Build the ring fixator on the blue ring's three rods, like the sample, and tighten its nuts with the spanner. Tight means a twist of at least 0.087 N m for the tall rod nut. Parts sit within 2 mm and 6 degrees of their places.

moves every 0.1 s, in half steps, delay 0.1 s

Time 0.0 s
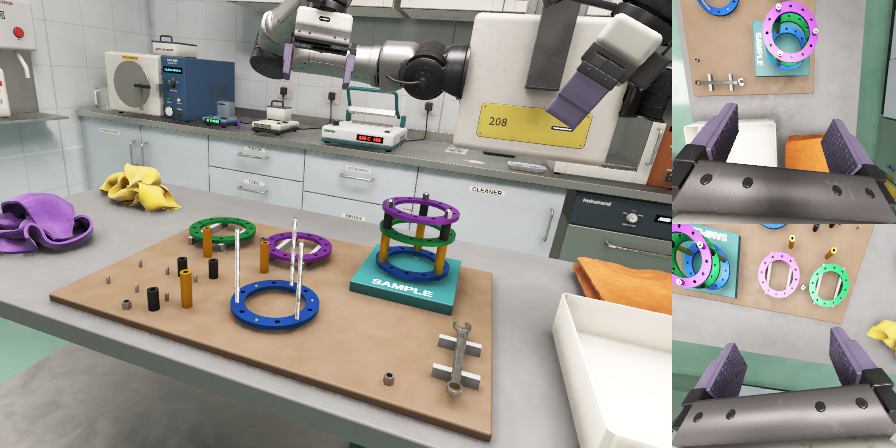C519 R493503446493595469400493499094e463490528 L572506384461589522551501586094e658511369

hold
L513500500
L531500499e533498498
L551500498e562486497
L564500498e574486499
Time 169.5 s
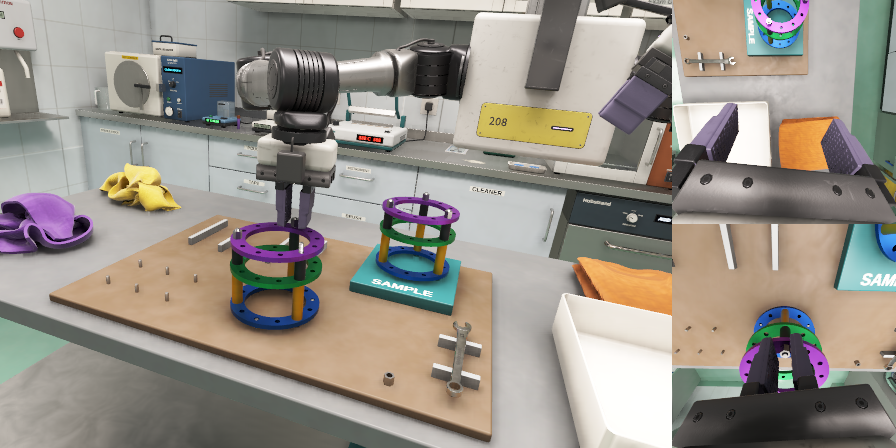C519 R491548386500600500599500486017e468506464 L588507384461589522551501586094e675509369

R500500500500496500500
R502500499500494500497
R502500499500496500500
hold
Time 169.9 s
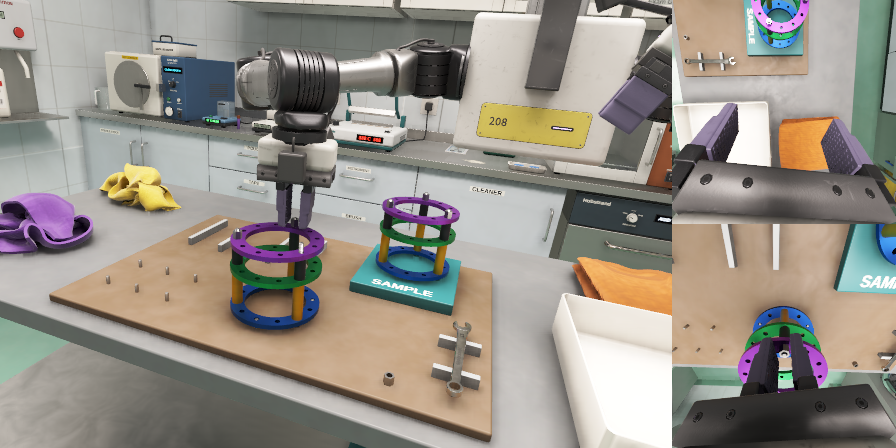C519 R491548386500600500599500489015e468506464 L588507384461589522551501586094e675509369

R500500500500500500497
hold
R500500500500500500497
hold
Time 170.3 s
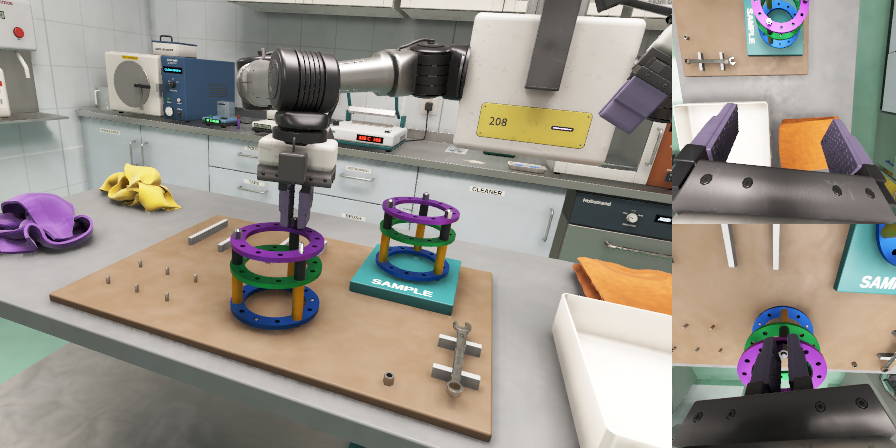C519 R491548386500600501599500489009e468506464 L588507384461589522551501586094e675509369

hold
R500500500500506500500
R500500500500544500500
R500500500500584500500
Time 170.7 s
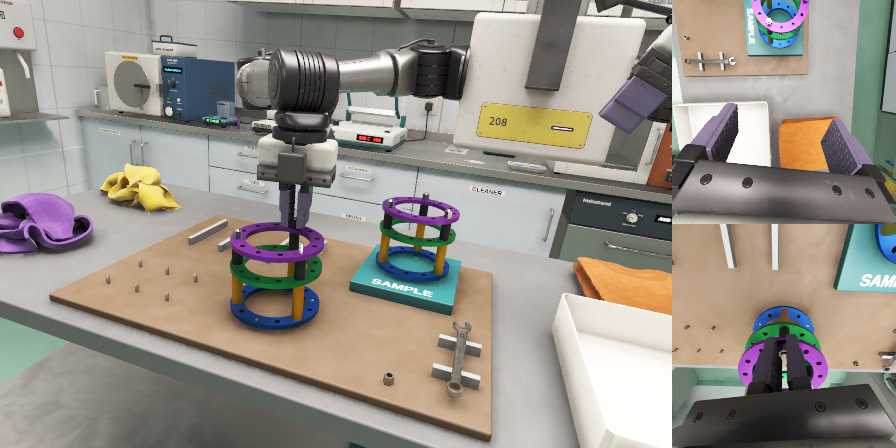C519 R491548386500600501597500476009e468507464 L588507384461589522551501586094e675509369

R500500500498604501500
R500500500498608501500
R500500500500608500500
R500500500500608500500
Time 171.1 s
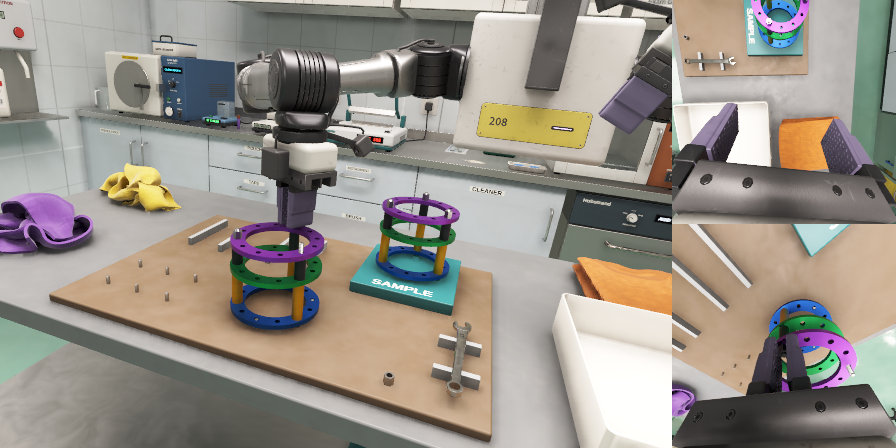C519 R491548386500600500551500414009e468508464 L588507384461589522551501586094e675509369

R501500502500608500500
R501500502500608500500e500500500
R500500500500608500500
R500500500500610500500
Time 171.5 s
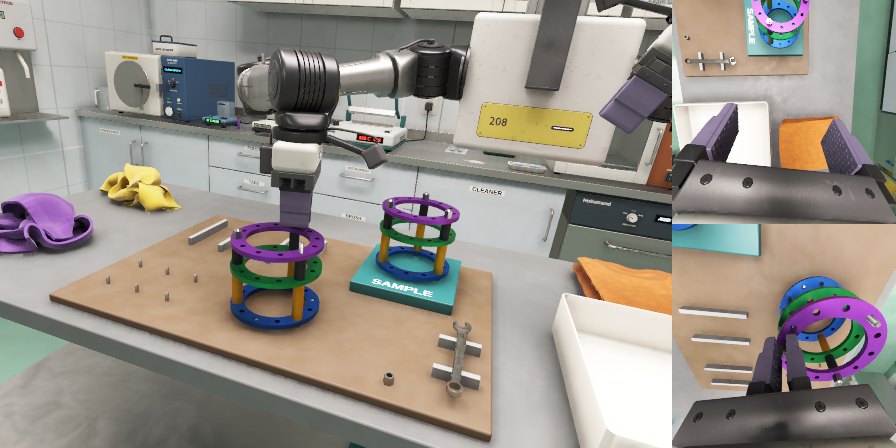C519 R491548386500600500474500404009e468509464 L588506384461589522551501586094e675509369

R501500502500608500500
R501500502500608500500
R501500502500608500500
R501500502501608502500
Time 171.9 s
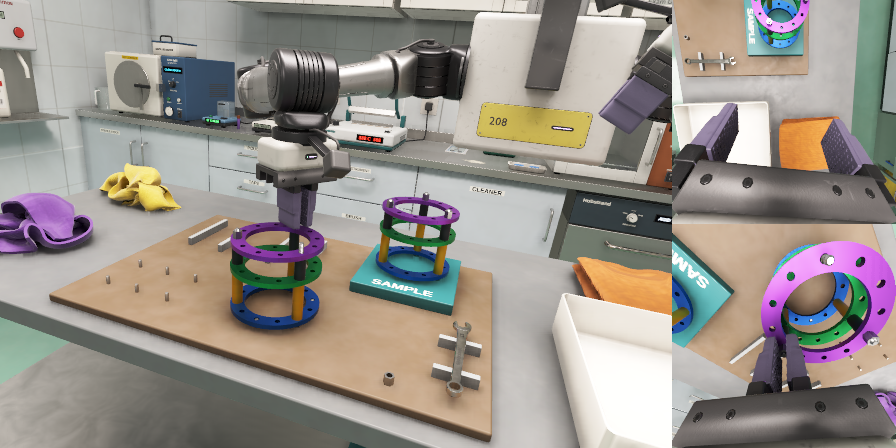C519 R491548386500600500412500452009e469511464 L588506384461589522551501586094e675509369

R501500502501608502500
R501500502500608500500
R501500502500608500500
R501500502500608500500
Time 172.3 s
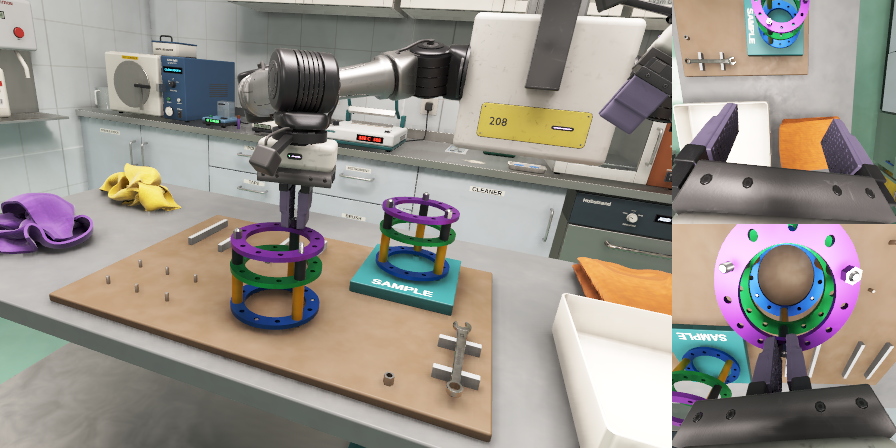C519 R491549386500600500405500531009e469512464 L588506384461589522551501586094e675509369

R501500502500608500500
R501500502500608500500
R501500502501608502500e500502500
R501500502501608502500
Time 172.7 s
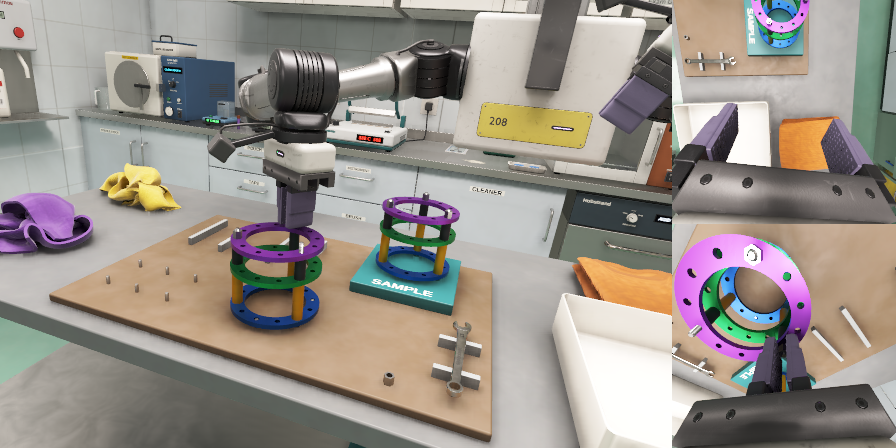C519 R491549386500600500456500590009e469514464 L588507384461589522551501586094e675509369

R501500502500608500500
R501500502500608500500
R501500502500608500500
R501500502500600500507
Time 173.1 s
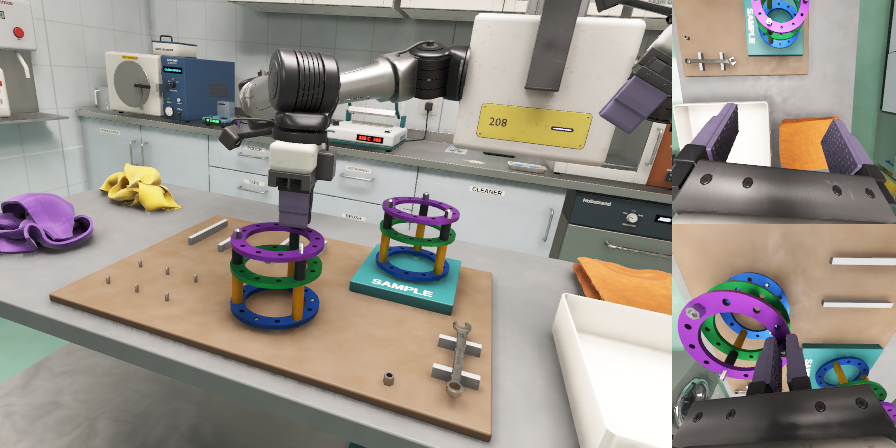C519 R491549386500600500534500594009e470516464 L588506384461589522551501586094e675509369

R501500502500562500500
R500500500500524500500
hold
hold
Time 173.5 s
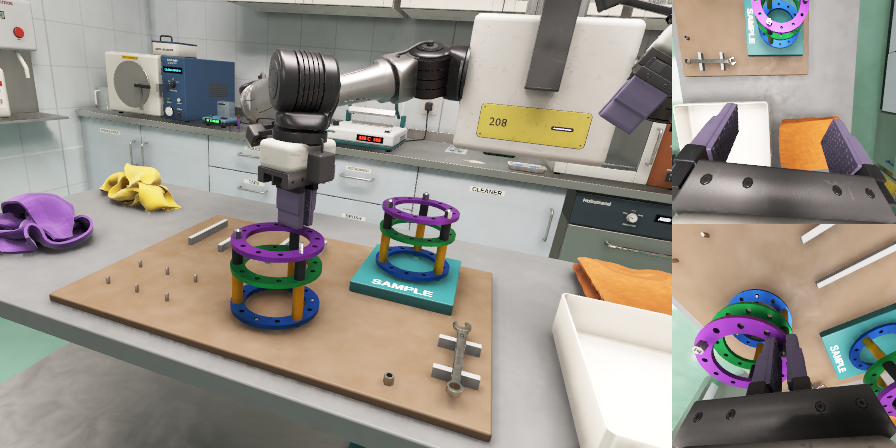C519 R491549386500600500560500580016e470517463 L588507384461589522551501586094e675509369

hold
R500500500500492500500
R500500500500454500500
R500500500500414500500
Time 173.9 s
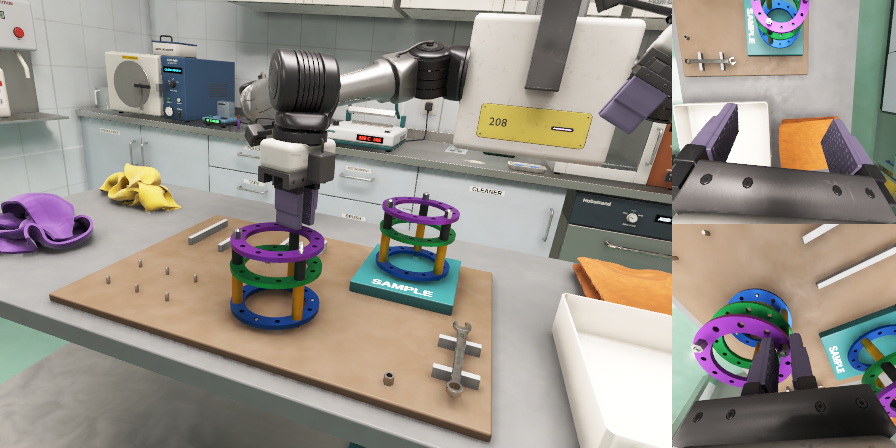C519 R491549386500600500548500588016e470516464 L588507384461589522551501586094e675509369

R500500500502396499500
R500498500502392499500
R500500500500392500500
R500500500500392500500
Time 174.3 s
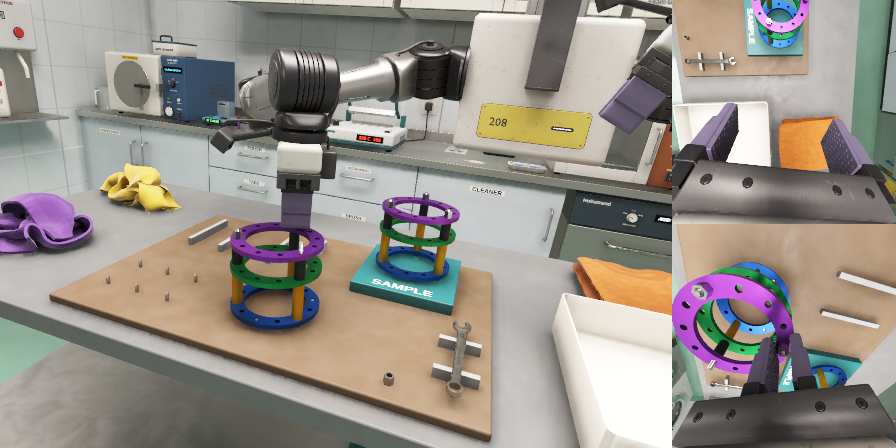C519 R491549386500600500471500596016e470514464 L588507384461589522551501586094e675509369

R500500500500392500500
R500500500499392498500
R500500500499392498500
R500500500500392500500
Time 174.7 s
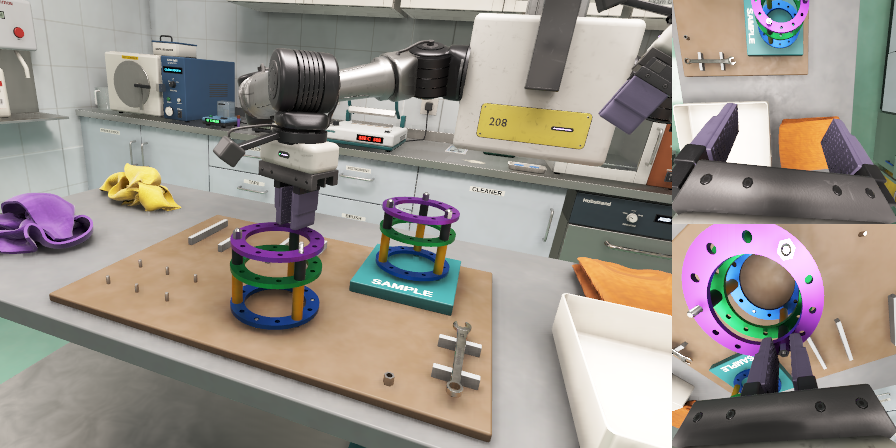C519 R491549386500600500411500546016e469513464 L588507384461589522551501586094e675509369

R500500500500392500500
R500500500500392500500
R500500500500392500500
R500500500500392500500
